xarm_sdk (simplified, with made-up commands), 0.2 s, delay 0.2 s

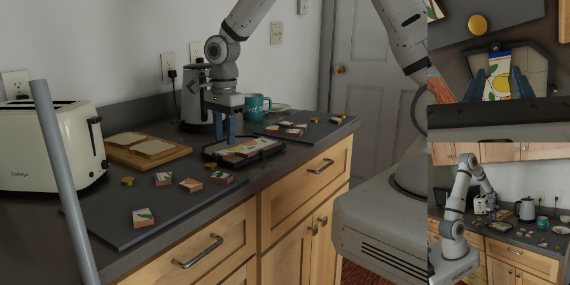R 514 149 66, 1 0 -100, 100 -2 1, 41. Base. Camera -167 722 351, 75 -59 -32, -63 -78 -4
arm.set_servo_cartesian([514.2, 148.7, 66.3, 179.7, -0.2, 88.7])
arm.set_gripper_position(316)
base.move(0.0, 0.0, 0.0)

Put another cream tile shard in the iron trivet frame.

arm.set_servo_cartesian([479.6, 233.4, 86.8, 180.2, 0.0, 84.8])
arm.set_gripper_position(486)
base.move(0.2, 0.0, 0.0)
